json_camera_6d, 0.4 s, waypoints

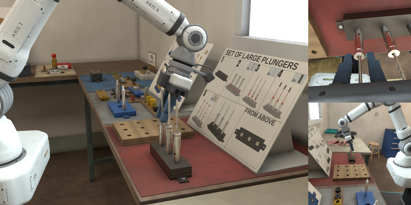R 22 37 940, -35 93 13, 29 24 -93, 26. Camera 392, -2 -97 -26
{"arm": {"position": [0.022, 0.037, 0.940], "rotation": [0.892, 0.282, 0.355, 0.292, 0.242, -0.925], "gripper": 0.026}}

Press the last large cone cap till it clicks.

{"arm": {"position": [0.023, 0.038, 0.942], "rotation": [0.891, 0.280, 0.356, 0.292, 0.245, -0.924], "gripper": 0.000}}
